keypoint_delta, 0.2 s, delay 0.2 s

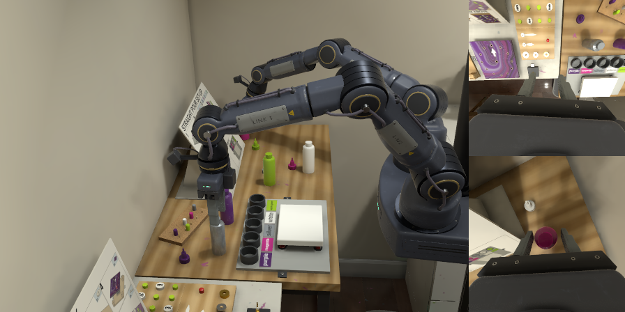R -13 872 1901, -37 91 18, 45 0 89, 56. L -76 689 1003, 0 100 1, 24 -1 97, 45. Base. Camera 951, -3 48 88, 100 6 0

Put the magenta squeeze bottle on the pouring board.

R500501500518500536482500464 L500500500 B500500500
